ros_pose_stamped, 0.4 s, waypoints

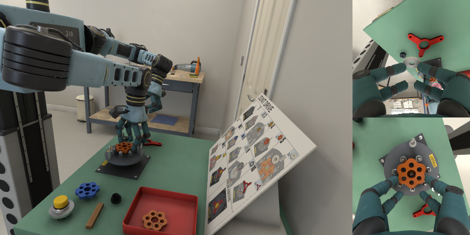R 379 -13 76, -5 -6 -100, -91 42 2, 50, tips 19 -32 131, 19 34 131, -19 26 130, -19 -26 131. L 345 170 119, -18 -43 -88, 92 -39 0, 17, tips 19 17 109, 19 -16 109, -19 -13 107, -19 13 108. Base. Camera 647 -584 403, -20 92 -34, 97 24 9
right_pose: {position: {x: 0.3793, y: -0.0133, z: 0.0764}, orientation: {x: 0.538, y: -0.842, z: 0.013, w: 0.039}}
right_gripper: {position: 0.0504}
right_thumb: {thumb_x: 0.0185, thumb_y: -0.0325, thumb_z: 0.1309}
right_index: {index_x: 0.0186, index_y: 0.0341, index_z: 0.1310}
right_middle: {middle_x: -0.0186, middle_y: 0.0257, middle_z: 0.1302}
right_ring: {ring_x: -0.0186, ring_y: -0.0256, ring_z: 0.1305}
left_pose: {position: {x: 0.3449, y: 0.1695, z: 0.1193}, orientation: {x: 0.808, y: 0.538, z: -0.201, w: 0.133}}
left_gripper: {position: 0.0167}
left_thumb: {thumb_x: 0.0185, thumb_y: 0.0170, thumb_z: 0.1092}
left_index: {index_x: 0.0186, index_y: -0.0159, index_z: 0.1092}
left_middle: {middle_x: -0.0186, middle_y: -0.0132, middle_z: 0.1073}
left_ring: {ring_x: -0.0186, ring_y: 0.0126, ring_z: 0.1078}
base: {forward: 0.0000, left: 0.0000, turn_left: 0.000}

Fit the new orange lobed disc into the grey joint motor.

right_pose: {position: {x: 0.3797, y: -0.0122, z: 0.0653}, orientation: {x: 0.538, y: -0.842, z: 0.013, w: 0.038}}
right_gripper: {position: 0.0357}
right_thumb: {thumb_x: 0.0185, thumb_y: -0.0288, thumb_z: 0.1304}
right_index: {index_x: 0.0186, index_y: 0.0287, index_z: 0.1304}
right_middle: {middle_x: -0.0186, middle_y: 0.0254, middle_z: 0.1302}
right_ring: {ring_x: -0.0186, ring_y: -0.0259, ring_z: 0.1301}
left_pose: {position: {x: 0.3450, y: 0.1697, z: 0.1192}, orientation: {x: 0.807, y: 0.538, z: -0.202, w: 0.133}}
left_gripper: {position: 0.0017}
left_thumb: {thumb_x: 0.0185, thumb_y: 0.0144, thumb_z: 0.1077}
left_index: {index_x: 0.0186, index_y: -0.0128, index_z: 0.1072}
left_middle: {middle_x: -0.0186, middle_y: -0.0133, middle_z: 0.1073}
left_ring: {ring_x: -0.0186, ring_y: 0.0129, ring_z: 0.1080}
